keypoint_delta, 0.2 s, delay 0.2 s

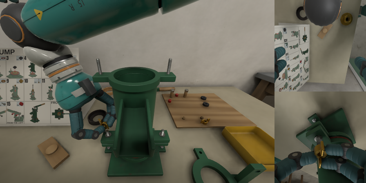R -79 209 174, 39 91 -10, 46 -10 88, 7, tips 0 -13 130, 12 15 130, -12 7 131. L -256 -70 194, -1 100 1, 2 1 -100, 114, tips 0 67 146, 12 -65 147, -12 -65 147. Base. Head 0 30. Camera 310, 0 50 87, 100 0 0

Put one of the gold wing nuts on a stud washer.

R501503500503499506497500494t500504498i500493496m500499500 L500500500t500500500i500500500m500499500
